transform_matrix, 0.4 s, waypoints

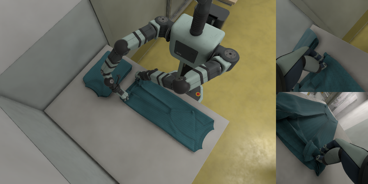R 508 -219 16, 0 2 -100, 0 100 2, 1, tips 14 29 105, 18 43 106, 5 42 105, -12 40 104. L 314 -225 15, 0 0 -100, 1 100 0, 1, tips 12 -34 103, 14 -49 105, 4 -48 105, -11 -45 103. Base. Camera 691 206 1154, -22 -31 -93, -62 78 -11
right matrix: -1.000 0.000 0.003 0.508 0.000 1.000 0.018 -0.219 -0.003 0.018 -1.000 0.016; gripper: 0.001; thumb: 0.014 0.029 0.105; index: 0.018 0.043 0.106; middle: 0.005 0.042 0.105; ring: -0.012 0.040 0.104
left matrix: -1.000 0.010 -0.003 0.314 0.010 1.000 0.000 -0.225 0.003 0.000 -1.000 0.015; gripper: 0.001; thumb: 0.012 -0.034 0.103; index: 0.014 -0.049 0.105; middle: 0.004 -0.048 0.105; ring: -0.011 -0.045 0.103
base: 0.000 0.000 0.000

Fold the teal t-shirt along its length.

right matrix: -1.000 0.002 -0.002 0.507 0.002 1.000 0.018 -0.219 0.002 0.018 -1.000 0.014; gripper: 0.000; thumb: 0.017 0.061 0.089; index: 0.016 0.025 0.097; middle: 0.004 0.033 0.100; ring: -0.010 0.034 0.101
left matrix: -1.000 0.008 -0.005 0.315 0.008 1.000 0.006 -0.222 0.005 0.006 -1.000 0.014; gripper: 0.000; thumb: 0.016 -0.059 0.091; index: 0.016 -0.032 0.098; middle: 0.004 -0.040 0.102; ring: -0.011 -0.043 0.102
